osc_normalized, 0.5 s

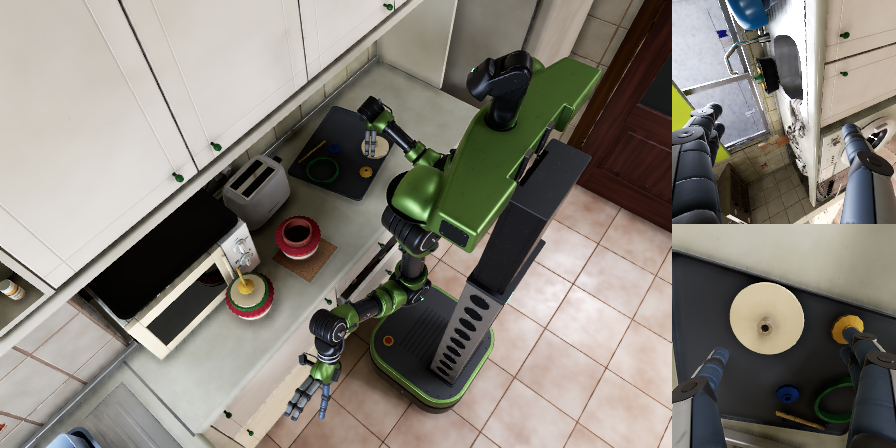R 570 -266 983, 0 1 -100, -55 84 1, 126, tips 0 -72 145, 12 71 147, -12 71 147. L 67 669 1103, -23 91 -33, -24 -39 -89, 126, tips 0 75 145, 12 -74 147, -12 -74 147. Base. Camera -185 769 2382, 37 -39 -84, -77 -63 -5

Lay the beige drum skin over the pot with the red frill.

[0.005, -0.100, -0.149, -0.006, 0.001, -0.023, -1.00, 0.000, 0.000, 0.000, 0.000, 0.000, 0.000, 0.000, 0.000, 0.000, 0.000, -0.002, 0.001, 0.000, 0.000, 0.000, -1.00, 0.000, 0.000, 0.000, 0.000, 0.000, 0.000, 0.000, 0.000, 0.000, 0.000, 0.000, 0.000]
